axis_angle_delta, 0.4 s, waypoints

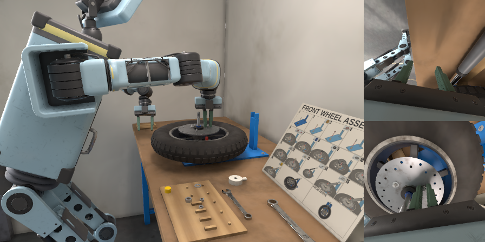R 557 61 148, 0 0 -100, 98 -20 0, 12. L 317 360 70, -9 -40 -91, 98 -19 -1, 57. Base. Camera 158 -994 449, 25 94 -25, 97 -26 -2

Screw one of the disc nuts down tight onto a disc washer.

right position: 0.1 -0.1 0.0; rotation: -0.55 -0.37 0.74 0.3; gripper: 2.7
left position: 0.1 0.0 0.0
base: 0.0 0.0 0.0
